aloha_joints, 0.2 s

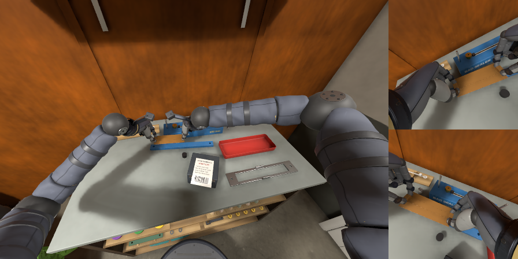R joints 98 18 -108 97 57 -54 96, 570 52 99, -3 28 -96, 100 8 -1, 4, tips 15 32 125, 16 59 125, 6 45 63, -10 43 56, -22 42 51. L joints 38 41 -31 115 40 -84 56, 556 188 99, 4 -30 -95, -99 -14 0, 4, tips 16 -33 124, 17 -59 125, 6 -45 62, -10 -43 56, -22 -42 51. Torso joints 630. Base. Head 0 43. Camera 133 0 547, 73 0 -68, 0 -100 0
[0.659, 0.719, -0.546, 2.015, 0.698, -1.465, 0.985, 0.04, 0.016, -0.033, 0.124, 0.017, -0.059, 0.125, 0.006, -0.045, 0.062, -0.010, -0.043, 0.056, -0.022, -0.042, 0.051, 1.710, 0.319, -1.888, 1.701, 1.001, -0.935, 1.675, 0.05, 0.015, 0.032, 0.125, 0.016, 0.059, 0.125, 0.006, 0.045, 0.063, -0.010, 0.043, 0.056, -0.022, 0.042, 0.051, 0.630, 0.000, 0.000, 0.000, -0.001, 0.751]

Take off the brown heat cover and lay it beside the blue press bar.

[0.548, 0.820, -0.490, 2.094, 0.736, -1.405, 0.984, 0.00, 0.017, -0.048, 0.119, 0.019, -0.043, 0.119, 0.006, -0.045, 0.063, -0.010, -0.042, 0.056, -0.022, -0.042, 0.051, 1.683, 0.266, -1.884, 1.748, 0.932, -0.999, 1.790, 0.00, 0.016, 0.040, 0.122, 0.017, 0.051, 0.123, 0.006, 0.045, 0.063, -0.010, 0.043, 0.056, -0.022, 0.042, 0.052, 0.630, 0.000, 0.000, 0.000, 0.001, 0.751]
